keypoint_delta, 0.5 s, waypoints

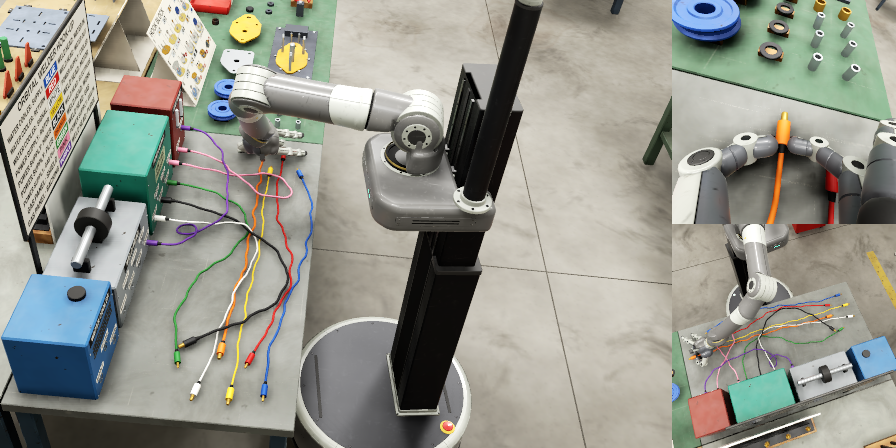R -97 1480 1954, 4 75 66, 99 -14 10, 10, tips 0 -19 157, 30 122 159, 0 14 160, -30 126 155. Base. Camera 1490, 6 67 74, 100 -9 0

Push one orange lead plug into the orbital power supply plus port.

R499432491508498501487501499t500516491i500504497m500473481r500499501 B500500500
